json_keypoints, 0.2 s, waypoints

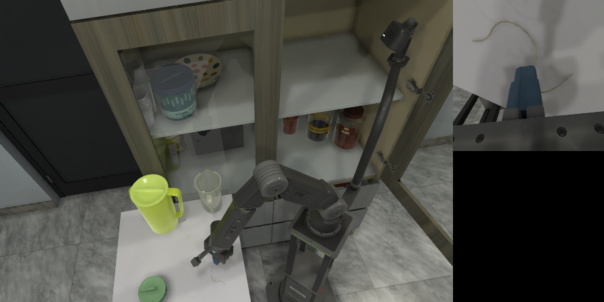R 257 306 178, 1 17 -99, 100 -3 1, 0. Camera -121 599 1315, 45 -49 -75, -80 -60 -8
{"arm": {"points": [255.4, 286.0, 296.3, 247.1, 306.2, 177.9, 267.1, 305.6, 178.1]}}

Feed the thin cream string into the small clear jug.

{"arm": {"points": [260.5, 272.2, 346.2, 255.3, 298.2, 228.8, 275.1, 295.6, 229.0]}}
